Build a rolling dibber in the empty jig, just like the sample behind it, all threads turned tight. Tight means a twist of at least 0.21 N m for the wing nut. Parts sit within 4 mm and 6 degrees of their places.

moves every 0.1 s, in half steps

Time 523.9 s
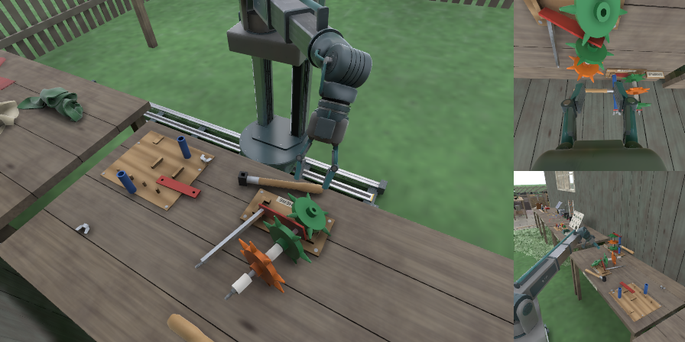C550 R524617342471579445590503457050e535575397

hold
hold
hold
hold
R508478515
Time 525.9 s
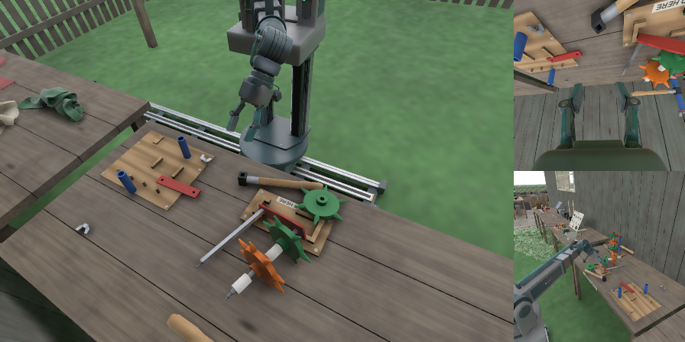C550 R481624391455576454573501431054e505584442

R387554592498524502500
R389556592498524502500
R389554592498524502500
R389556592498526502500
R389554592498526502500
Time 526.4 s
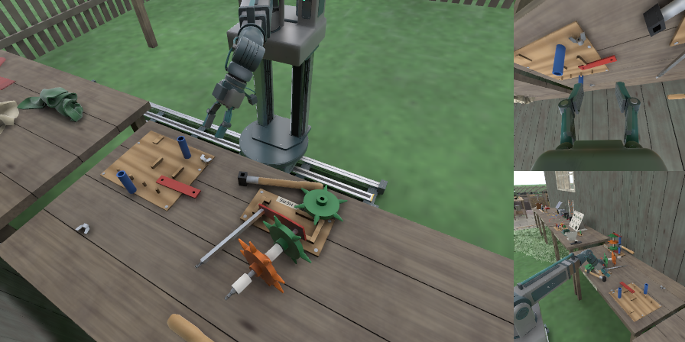C550 R459635408448575460561500421054e491593456

R393554589498524502500
R405546577498522500500
R424538563500518500500
R451524541
hold
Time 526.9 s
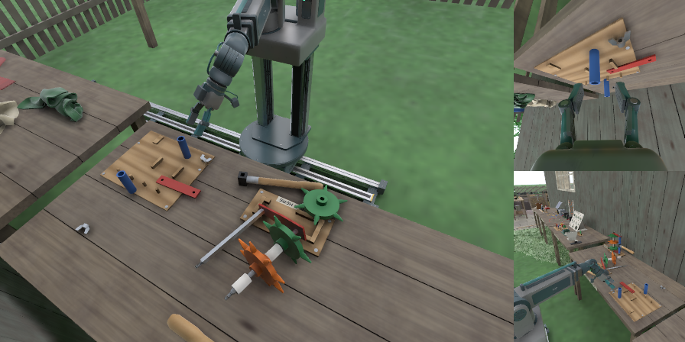C550 R442644422442575467550500413054e480600465

hold
hold
hold
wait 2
R489512495
R478526489
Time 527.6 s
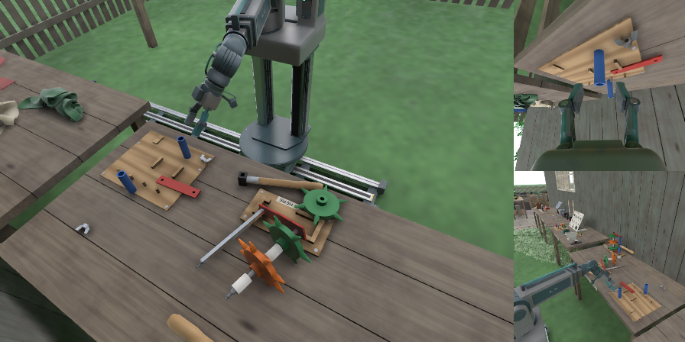C550 R440645423442575468549500413054e479601466

R465544480
R456556476
R452562474
R454560474
R461550479
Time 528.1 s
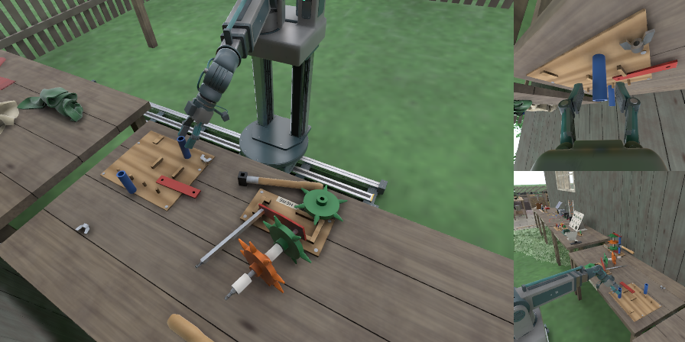C550 R432655418442575468549500413054e472609461

R472536484
R483522490
hold
hold
R498502500500500500460
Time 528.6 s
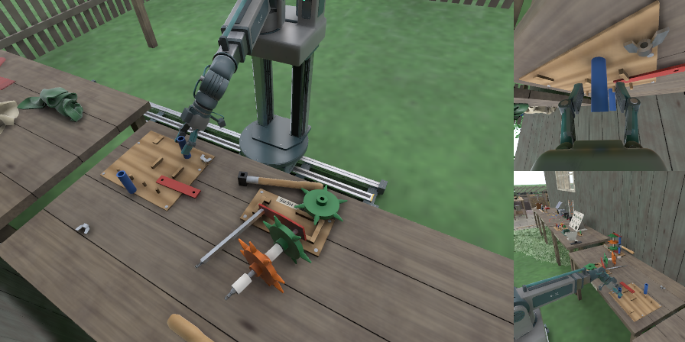C550 R429659417442575468549500413054e469613459

R500500500500500500460
R500500500500500500460
hold
R500500500500500500460
R500500500500500500468
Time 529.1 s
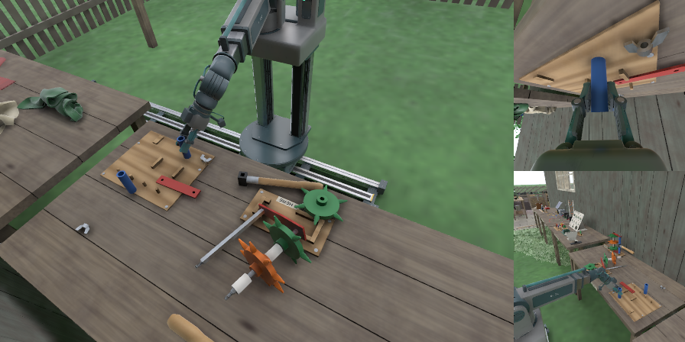C550 R429659417442575468549500413025e469613459

hold
hold
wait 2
R502476498
R507452495
R520428483500496500500
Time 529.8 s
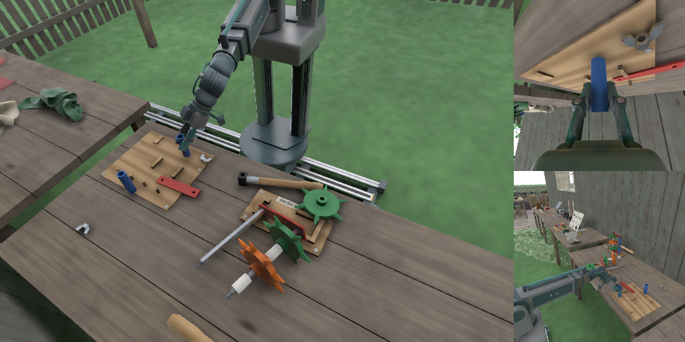C550 R429655416442575468549500413025e469611459

R536416471500492500500
R552414455500488502500
R565414445500484502500
R574416436498480500500
R581414430498476500500
